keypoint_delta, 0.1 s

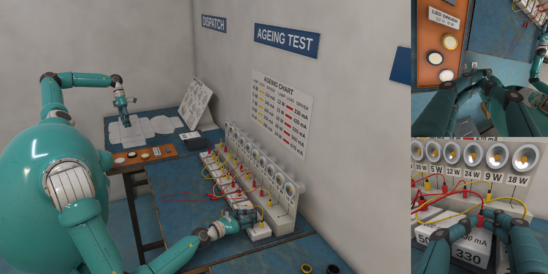R 153 772 857, 84 4 54, 54 -19 -82, 6, tips 0 -10 143, 12 13 145, -12 12 146. L -426 594 1351, 24 86 -45, 41 -51 -75, 0, tips 0 5 144, 12 -3 146, -12 -3 146. Base. Camera 824, -2 45 89, 100 3 0

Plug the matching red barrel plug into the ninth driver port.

R500502500502501496497502504t500499500i500501500m500501500 L500500500502497497499502503t500499500i500500499m500500499 B500500500
